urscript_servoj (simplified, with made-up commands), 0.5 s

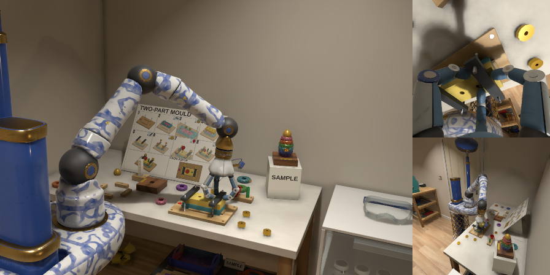R joints 12 42 -40 95 27 60 90, 414 -305 55, -10 5 -99, -87 -49 7, 41, tips 0 -29 133, 24 14 132, -25 14 132. Torso joints 534. Base. Camera -926 -797 708, 89 36 -29, 39 -92 4
servoj([0.2065, 0.7340, -0.7005, 1.6565, 0.4739, 1.0518, 1.5687])
rq_move(182)
set_thumb([0.000, -0.029, 0.133])
set_index([0.024, 0.014, 0.132])
set_middle([-0.025, 0.014, 0.132])
set_torso([0.534])
set_base([0.000, 0.000, 0.0000])

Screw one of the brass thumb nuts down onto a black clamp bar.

servoj([0.2590, 0.4792, -0.6409, 1.9411, 0.4797, 0.6029, 1.1315])
rq_move(181)
set_thumb([0.000, -0.028, 0.133])
set_index([0.025, 0.014, 0.133])
set_middle([-0.024, 0.014, 0.132])
set_base([0.000, 0.000, 0.0002])
